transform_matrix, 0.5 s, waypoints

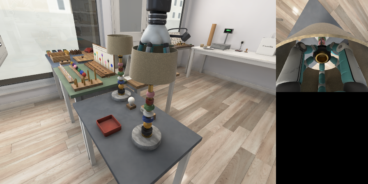R 569 61 374, 0 0 -100, -98 18 0, 51, tips 0 -33 147, 32 -10 147, 20 27 147, -20 27 147, -33 -11 146. Base. Camera 241 -292 528, 53 71 -48, 81 -58 4
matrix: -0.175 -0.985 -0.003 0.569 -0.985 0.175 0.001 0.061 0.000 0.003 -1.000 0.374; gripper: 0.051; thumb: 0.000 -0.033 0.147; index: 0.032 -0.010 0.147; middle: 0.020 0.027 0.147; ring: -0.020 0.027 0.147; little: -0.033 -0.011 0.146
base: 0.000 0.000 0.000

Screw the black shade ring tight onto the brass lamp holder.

matrix: -0.894 -0.448 -0.003 0.569 -0.448 0.894 0.001 0.062 0.002 0.003 -1.000 0.373; gripper: 0.033; thumb: 0.000 -0.025 0.144; index: 0.022 -0.007 0.143; middle: 0.013 0.019 0.143; ring: -0.014 0.019 0.143; little: -0.024 -0.008 0.144
base: 0.000 0.001 0.000
